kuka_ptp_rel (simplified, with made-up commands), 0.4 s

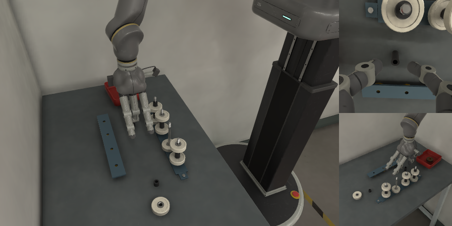R joints 20 62 19 99 -48 30 -71, 591 -43 67, 0 0 -100, 0 100 0, 40, tips 0 -34 176, 30 121 160, 0 30 178, -30 125 157. Torso joints 950. Base. Camera 725 641 629, -29 -72 -63, -94 35 2

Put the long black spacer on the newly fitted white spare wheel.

PTP_REL {A1 -0.57, A2 1.42, A3 -0.65, A4 -0.76, A5 -0.19, A6 -0.95, A7 0.70}
GRIP(25.9)
SET_thumb({thumb_x 0.0, thumb_y 3.2, thumb_z -1.0})
SET_index({index_x 0.0, index_y -0.4, index_z 0.3})
SET_middle({middle_x 0.0, middle_y -5.1, middle_z -2.2})
SET_ring({ring_x 0.0, ring_y -1.5, ring_z 0.9})
